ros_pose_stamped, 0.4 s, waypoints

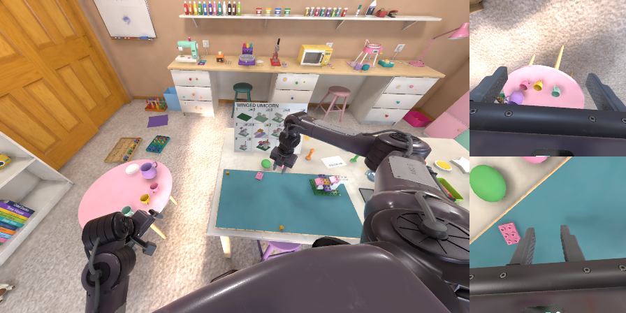R 485 -418 98, -1 0 -100, -86 -52 1, 34. L 395 186 157, 27 -3 -96, -56 81 -18, 110. Base. Head -22 48. Camera 127 -32 731, 62 -25 -75, -38 -93 0
right_pose: {position: {x: 0.4846, y: -0.4182, z: 0.0982}, orientation: {x: 0.871, y: -0.491, z: -0.002, w: 0.002}}
right_gripper: {position: 0.0345}
left_pose: {position: {x: 0.3950, y: 0.1857, z: 0.1574}, orientation: {x: -0.302, y: 0.943, z: -0.057, w: 0.127}}
left_gripper: {position: 0.1100}
base: {forward: 0.0000, left: 0.0000, turn_left: 0.000}
head: {pan: -0.386, tilt: 0.838}

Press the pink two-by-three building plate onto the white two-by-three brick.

right_pose: {position: {x: 0.5325, y: -0.3413, z: 0.0689}, orientation: {x: 0.910, y: -0.414, z: -0.002, w: 0.001}}
left_pose: {position: {x: 0.3951, y: 0.1858, z: 0.1572}, orientation: {x: -0.302, y: 0.943, z: -0.057, w: 0.126}}
base: {forward: 0.0000, left: 0.0001, turn_left: 0.000}
head: {pan: -0.388, tilt: 0.839}
